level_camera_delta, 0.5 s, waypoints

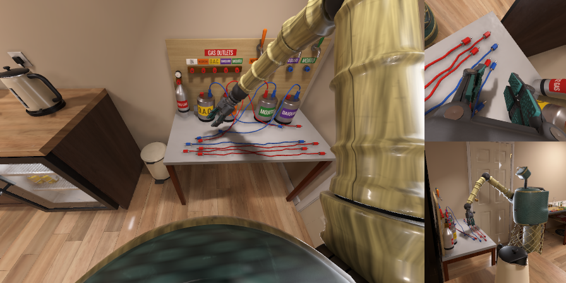R 6 523 675, -60 80 -1, -44 -32 84, 50. Base. Camera 686, 0 72 69, 100 0 0

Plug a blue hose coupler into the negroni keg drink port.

R391556467467532525505 B500500500
